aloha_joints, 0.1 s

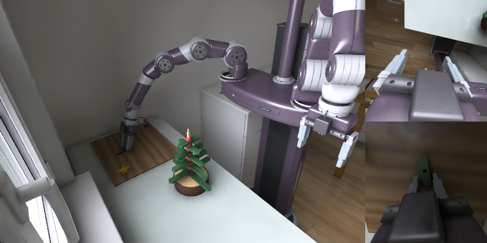R joints 33 77 17 51 41 23 -80, 558 -443 807, 37 6 -93, 18 -98 1, 35. L joints 36 -10 33 116 0 41 -35, 282 346 1117, 0 0 -100, 0 -100 0, 94. Torso joints 807. Base. Camera 842 544 1529, -47 -71 -52, -81 58 -6
[0.620, -0.181, 0.574, 2.021, -0.001, 0.724, -0.619, 1.00, 0.575, 1.351, 0.293, 0.896, 0.722, 0.399, -1.404, 0.38, 0.807, 0.000, 0.000, 0.000]

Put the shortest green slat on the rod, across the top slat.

[0.620, -0.181, 0.574, 2.021, -0.001, 0.724, -0.619, 1.00, 0.573, 1.353, 0.289, 0.896, 0.716, 0.401, -1.397, 0.16, 0.807, 0.000, 0.000, 0.000]
